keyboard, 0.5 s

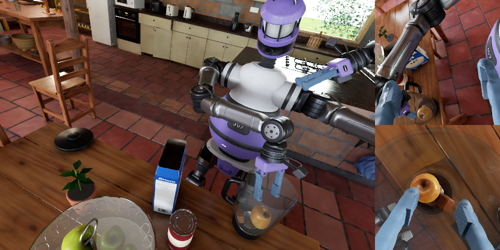R 320 480 354, 11 93 -34, -96 1 -29, 50. L 417 201 593, -73 66 14, 37 22 90, 100. Camera 1525, 8 58 81, 99 -14 0

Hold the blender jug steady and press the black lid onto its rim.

R> a31 r79 w40 k1 e4 j1
